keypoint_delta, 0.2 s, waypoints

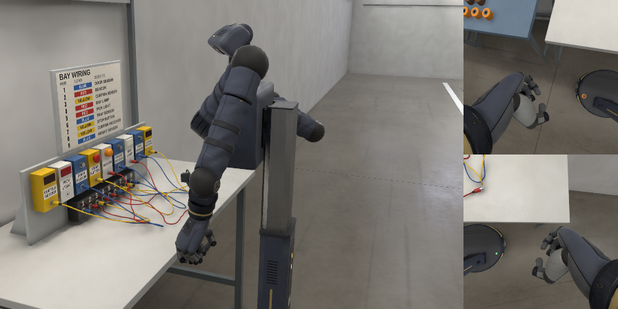R 174 594 2126, 22 84 -50, -54 53 65, 11, tips 17 29 106, 18 65 108, 7 43 74, -10 41 66, -22 39 59. L -63 594 1062, 42 84 35, 76 -53 36, 10, tips 17 -29 107, 17 -65 108, 7 -43 74, -10 -40 66, -21 -39 59. Base. Camera 803, 1 29 96, 100 -2 0

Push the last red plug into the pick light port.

R500500500502498497497502503t500500500i500500500m500500500r500500500l500500500 L500500500504498502497502498t500501499i500500500m500499500r500500500l500500500 B500500426
